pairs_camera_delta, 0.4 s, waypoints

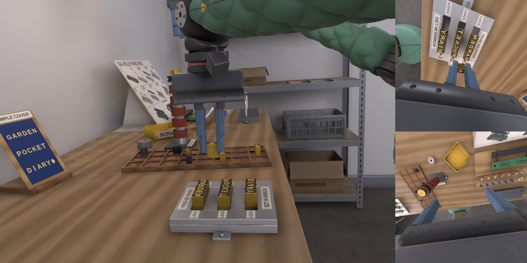R -56 -310 1061, 7 98 20, 10 -21 97, 110. L 24 22 563, 7 98 20, -99 5 9, 17. Camera 234, -7 -98 -20

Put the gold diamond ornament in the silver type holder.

R: position x=+0 y=+0 z=+0 | L: position x=+46 y=+37 z=-76 rotation rx=+0.1 ry=+3.0 rz=+0.2 grip=-17
